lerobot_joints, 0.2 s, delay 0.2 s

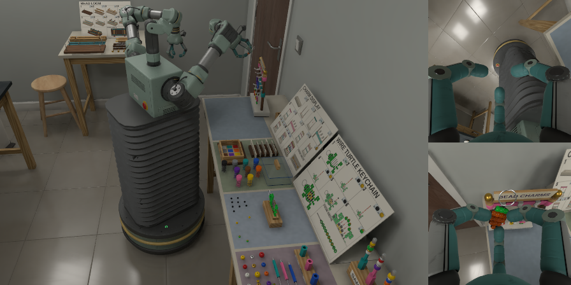R joints 127 -7 -117 76 -136 116 13, 614 -25 1118, 63 -53 -57, -77 -50 -39, 26, tips 0 -23 132, 18 10 132, -18 9 132. L joints 148 64 -125 128 157 -112 -127, 327 318 1036, 0 0 -100, 76 -65 0, 40, tips 0 28 133, 24 -14 132, -24 -14 132. Torso joints 278. Base. Camera -648 -1375 1867, 48 63 -61, 81 -59 3
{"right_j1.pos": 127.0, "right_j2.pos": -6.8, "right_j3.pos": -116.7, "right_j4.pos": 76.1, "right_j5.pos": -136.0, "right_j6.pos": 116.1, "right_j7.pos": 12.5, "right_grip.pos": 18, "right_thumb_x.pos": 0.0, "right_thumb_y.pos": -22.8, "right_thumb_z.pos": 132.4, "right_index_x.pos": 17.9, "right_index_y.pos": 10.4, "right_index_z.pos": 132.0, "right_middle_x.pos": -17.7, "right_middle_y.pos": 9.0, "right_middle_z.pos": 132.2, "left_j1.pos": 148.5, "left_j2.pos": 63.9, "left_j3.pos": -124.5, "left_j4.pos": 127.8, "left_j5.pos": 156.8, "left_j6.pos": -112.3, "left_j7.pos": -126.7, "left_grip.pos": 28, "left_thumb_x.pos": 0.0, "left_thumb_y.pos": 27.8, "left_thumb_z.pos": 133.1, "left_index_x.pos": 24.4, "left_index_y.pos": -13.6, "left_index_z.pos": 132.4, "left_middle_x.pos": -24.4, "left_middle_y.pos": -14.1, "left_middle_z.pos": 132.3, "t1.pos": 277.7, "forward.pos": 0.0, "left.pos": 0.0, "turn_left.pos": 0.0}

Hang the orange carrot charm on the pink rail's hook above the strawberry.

{"right_j1.pos": 124.3, "right_j2.pos": -7.8, "right_j3.pos": -117.8, "right_j4.pos": 79.9, "right_j5.pos": -137.1, "right_j6.pos": 117.0, "right_j7.pos": 17.3, "right_grip.pos": 8, "right_thumb_x.pos": 0.0, "right_thumb_y.pos": -19.6, "right_thumb_z.pos": 130.9, "right_index_x.pos": 15.2, "right_index_y.pos": 6.7, "right_index_z.pos": 129.9, "right_middle_x.pos": -15.9, "right_middle_y.pos": 7.8, "right_middle_z.pos": 131.2, "left_j1.pos": 148.4, "left_j2.pos": 63.9, "left_j3.pos": -124.6, "left_j4.pos": 127.7, "left_j5.pos": 156.8, "left_j6.pos": -112.3, "left_j7.pos": -126.7, "left_grip.pos": 28, "left_thumb_x.pos": 0.0, "left_thumb_y.pos": 27.7, "left_thumb_z.pos": 133.0, "left_index_x.pos": 24.7, "left_index_y.pos": -13.8, "left_index_z.pos": 132.6, "left_middle_x.pos": -24.0, "left_middle_y.pos": -14.7, "left_middle_z.pos": 132.4, "t1.pos": 277.7, "forward.pos": 0.0, "left.pos": 0.0, "turn_left.pos": 0.0}
